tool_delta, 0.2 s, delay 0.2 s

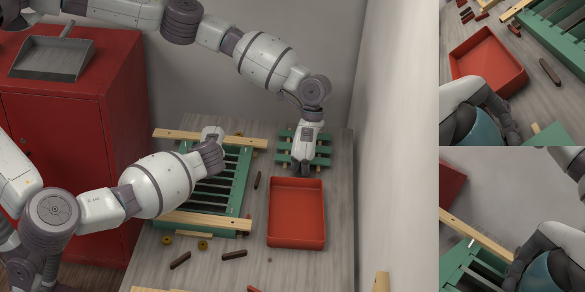R -25 1125 1354, 8 91 41, 16 -42 89, 1, tips 22 32 154, 30 53 144, 8 54 142. L 233 1153 1327, 4 97 23, 17 -24 96, 30, tips 19 1 153, 29 -49 140, 7 -51 137. Base. Camera 1167, 0 63 78, 100 1 0

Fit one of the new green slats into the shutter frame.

R500491478496501500499t500503499i500503502m500499499 L500503484500500500486t500491501i499503498m501502498 B500500500
